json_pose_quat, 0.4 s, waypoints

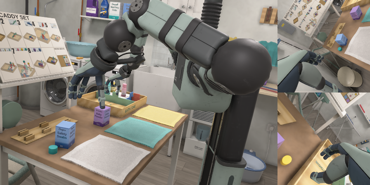R 395 -377 136, 0 -1 -100, 91 -41 1, 46, tips 12 10 104, 20 69 105, 5 69 105, -8 34 55. L 408 276 285, 0 0 -100, -76 64 0, 81, tips 13 10 103, 18 -89 104, 3 -89 105, -11 -90 102. Base. Camera 309 889 480, -4 -97 -25, -99 1 12
{"right": {"position": [0.395, -0.377, 0.136], "rotation": [0.006, 0.841, 0.542, -0.003], "gripper": 0.046, "thumb": [0.012, 0.010, 0.104], "index": [0.020, 0.069, 0.105], "middle": [0.005, 0.069, 0.105], "ring": [-0.008, 0.034, 0.055]}, "left": {"position": [0.408, 0.276, 0.285], "rotation": [0.000, -0.422, 0.907, 0.001], "gripper": 0.081, "thumb": [0.013, 0.010, 0.103], "index": [0.018, -0.089, 0.104], "middle": [0.003, -0.089, 0.105], "ring": [-0.011, -0.090, 0.102]}, "base": [0.000, 0.000, 0.000]}

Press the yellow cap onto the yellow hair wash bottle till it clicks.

{"right": {"position": [0.412, -0.326, 0.108], "rotation": [0.005, 0.836, 0.549, -0.002], "gripper": 0.045}, "left": {"position": [0.409, 0.277, 0.285]}}
